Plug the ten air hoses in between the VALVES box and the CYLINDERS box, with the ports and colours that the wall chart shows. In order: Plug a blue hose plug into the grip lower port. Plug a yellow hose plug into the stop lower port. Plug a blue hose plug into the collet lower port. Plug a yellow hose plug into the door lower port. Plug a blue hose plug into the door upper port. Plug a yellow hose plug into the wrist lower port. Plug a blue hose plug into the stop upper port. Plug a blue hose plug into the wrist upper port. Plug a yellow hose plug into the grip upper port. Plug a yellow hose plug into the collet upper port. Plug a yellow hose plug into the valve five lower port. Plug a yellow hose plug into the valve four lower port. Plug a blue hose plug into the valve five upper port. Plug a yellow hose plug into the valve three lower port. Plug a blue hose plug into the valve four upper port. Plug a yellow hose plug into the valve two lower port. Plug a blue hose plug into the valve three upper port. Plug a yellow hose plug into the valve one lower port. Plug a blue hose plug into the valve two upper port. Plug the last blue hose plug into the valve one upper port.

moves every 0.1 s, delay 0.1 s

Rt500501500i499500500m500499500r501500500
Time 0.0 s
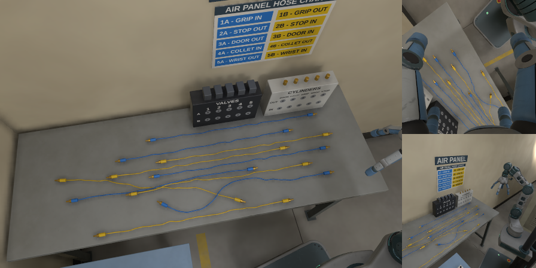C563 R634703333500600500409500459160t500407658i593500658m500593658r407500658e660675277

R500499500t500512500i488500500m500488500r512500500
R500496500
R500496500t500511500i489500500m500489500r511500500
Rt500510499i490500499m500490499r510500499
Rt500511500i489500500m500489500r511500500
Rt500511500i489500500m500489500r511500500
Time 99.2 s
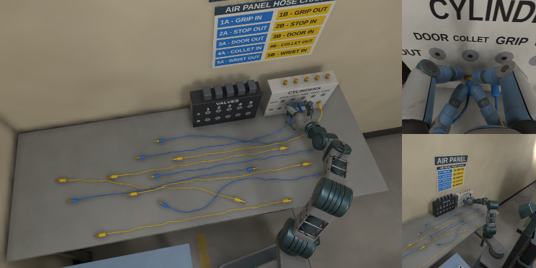C563 R595788427478549585577562485029t500475657i523500655m500522656r478500656e592726312

Rt500498501i505500502m500508502r488500503
R500500501t500498501i505500503m500504501r498500501
Ri506500503r503500500
Ri507500503m500501500
R501496498m500500499r503500499
R501491493t500498500i508500502
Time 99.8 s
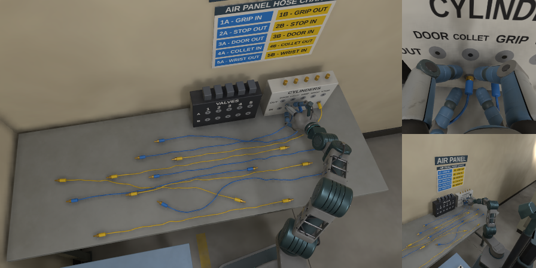C563 R595788427478549585577562485038t500473658i524500656m500530658r471500658e592726311

R503481484496500499500t500499500i508500502m500499500
R504473477491501498500t500501500i501500500m500498500
R501474476492509498500t500501500i498500499
R497481478495519499500i496500499
R490489477496525500500
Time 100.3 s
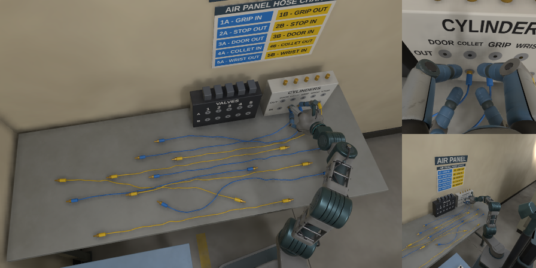C563 R597778417486556582576558473037t500473658i530500658m500528658r472500657e582723298

R489493475496529500500
R488497475496531500500
R488500476497532500500t500501500
R488503477497532500500t500505498i493500497m500493497r507500497
R487504478497532500500t500502500i498500500m500498500r502500500
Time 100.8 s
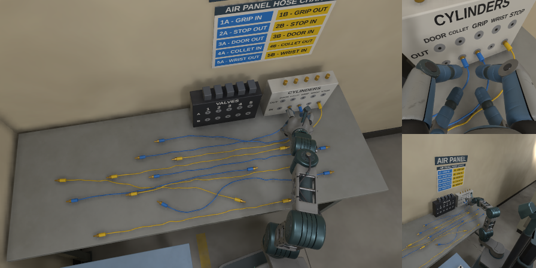C563 R592776405527561575551557435035t500473658i527500657m500528657r472500657e562722287

R487506479497532501500t500506498i491500497m500491497r509500497
R487508480497532501500t500510495i484500493m500484493r516500493
R487511481497532501500t500498500i502500501m500502501r498500501
R487514481497531502500t500495502
R489516484498529502500
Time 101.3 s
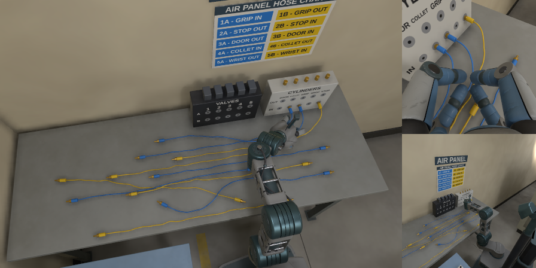C563 R586780393560566546506554416019t500479655i517500654m500518654r483500654e547725300

R491518487498525501500
R493518492499519501500
R496515496499514501500
R499509498499508500500
hold
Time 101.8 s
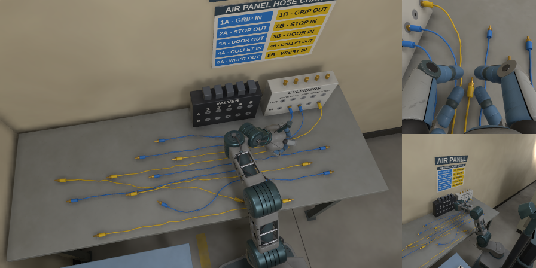C563 R583788388570568522474552418032t500475657i525500657m500525657r475500657e540733314

R500500499500501500500
hold
hold
R501509500
R501519500
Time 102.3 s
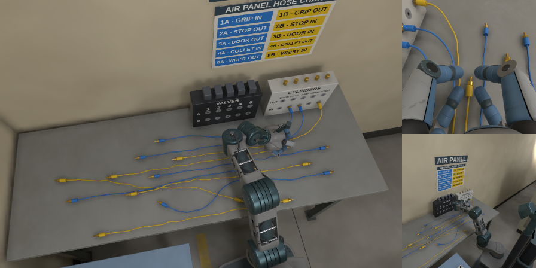C563 R583789388570568520473552419032t500475657i525500657m500525657r475500657e540733314

R501523500
R500520500500501500500
R500515500
R500511500t500505500i496500500m500496500r504500500
R500507500
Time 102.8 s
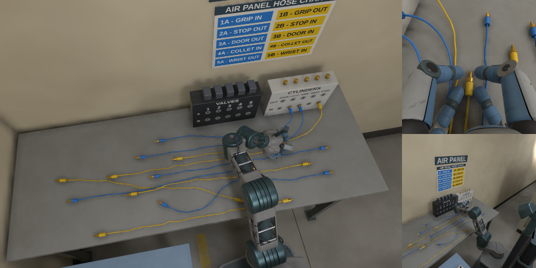C563 R584799388571568519472552419032t500475657i525500657m500525657r475500657e539734315

R500504500i495500500m500496500r504500500
R500503500t500505500i495500500m500496500r504500500
R500504500t500505500i495500500m500501500r504500500e496503499
Ri495500500
Rt500505500i495500500r504500501
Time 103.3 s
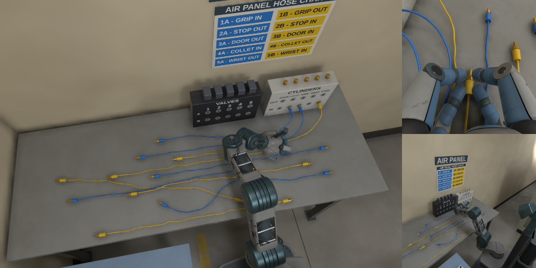C563 R583800388571568520472552419018t500483657i518500657m500520657r480500657e538735315

Rt500505500i495500500r504500500
Rt500505500i495500500r505500500
Rt500505500i495500500r506500499
Rt500497500i502500500m500494501r503500499
Rm500493501r503500499
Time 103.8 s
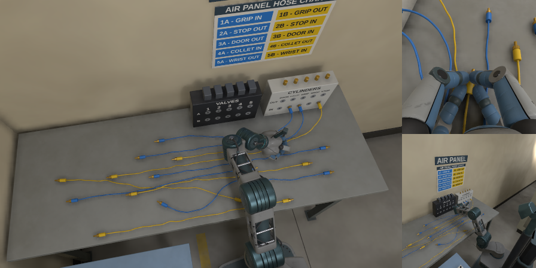C563 R583800388571568520473552419013t500489658i512500658m500521656r482500658e538735315

Rm500492502
Rt500498500m500492500r504500498
Rm500492499r505500498
Rr506500498
Rm500492497r507500497
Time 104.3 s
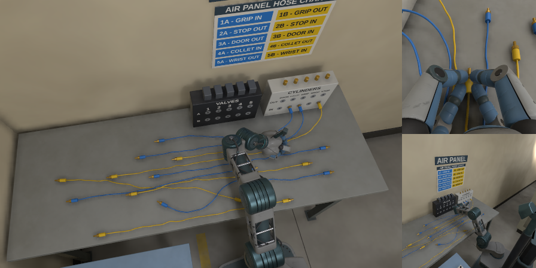C563 R583800387571568520472552419014t500485658i515500657m500518660r481500659e538735315

Rr508500497
Rm500491496r509500496
hold
Rm500491495r510500496
Rm500490495r511500496
Rr511500495
R501503501m500489494r511500495
Rr512500495
hold
Rm500488494r513500494
